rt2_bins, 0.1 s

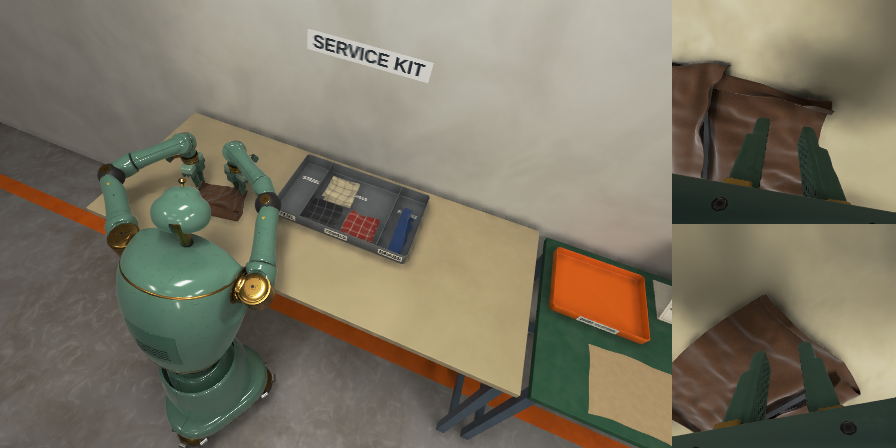R 592 94 65, -3 2 -100, -28 -96 -1, 26. L 566 275 61, 1 -9 -100, 99 13 0, 26. Base. Camera -350 -621 1287, 60 17 -78, 36 -93 7

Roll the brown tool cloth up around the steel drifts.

0 130 129 127 130 130 101 194 130 128 128 129 128 128 194 128 128 128
